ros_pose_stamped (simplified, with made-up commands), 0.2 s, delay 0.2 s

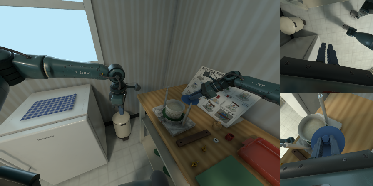R 636 -230 1040, 17 65 -74, 97 -25 0, 21. L 441 163 1044, 1 1 -100, -99 -15 -1, 8. Base. Head 10 34. Camera 116 15 1393, 81 14 -56, 17 -99 0
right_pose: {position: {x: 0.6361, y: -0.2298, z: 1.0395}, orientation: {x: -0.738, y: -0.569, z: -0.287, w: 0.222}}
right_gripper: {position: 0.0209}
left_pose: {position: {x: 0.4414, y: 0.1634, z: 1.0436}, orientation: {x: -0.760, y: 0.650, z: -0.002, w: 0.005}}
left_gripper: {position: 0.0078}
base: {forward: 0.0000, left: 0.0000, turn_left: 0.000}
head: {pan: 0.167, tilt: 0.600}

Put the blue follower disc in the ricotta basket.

right_pose: {position: {x: 0.6054, y: -0.1523, z: 1.0347}, orientation: {x: -0.646, y: -0.660, z: -0.269, w: 0.274}}
right_gripper: {position: 0.0000}
left_pose: {position: {x: 0.4415, y: 0.1632, z: 1.0436}, orientation: {x: -0.760, y: 0.650, z: -0.002, w: 0.005}}
left_gripper: {position: 0.0089}
base: {forward: -0.0001, left: -0.0001, turn_left: 0.000}
